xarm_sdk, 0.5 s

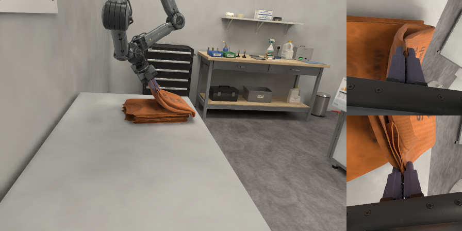R 170 -85 985, 52 23 -82, 75 34 57, 9. L 79 119 985, 52 23 -82, 75 33 57, 7. Base. Camera 405 -1418 1344, -9 93 -35, 99 13 8
right.set_servo_cartesian([169.8, -85.4, 985.4, 145.2, 0.1, 114.1])
right.set_gripper_position(81)
left.set_servo_cartesian([78.8, 118.9, 985.4, 145.3, -0.1, 114.0])
left.set_gripper_position(65)
base.move(0.0, 0.0, 0.0)

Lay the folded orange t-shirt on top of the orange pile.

right.set_servo_cartesian([137.9, -100.0, 944.3, 139.5, 0.2, 114.0])
right.set_gripper_position(49)
left.set_servo_cartesian([46.8, 104.0, 944.2, 140.0, -0.1, 114.4])
left.set_gripper_position(39)
